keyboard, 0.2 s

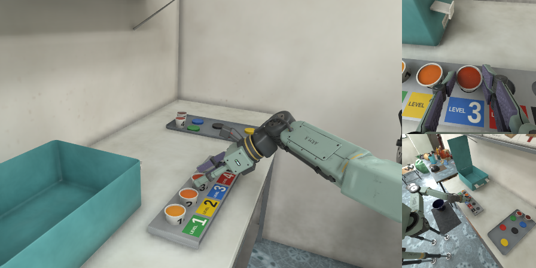R 26 399 683, -73 65 21, 27 0 96, 47. Base. Camera 459, 2 38 93, 100 -5 0

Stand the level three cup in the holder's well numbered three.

> f6 x2
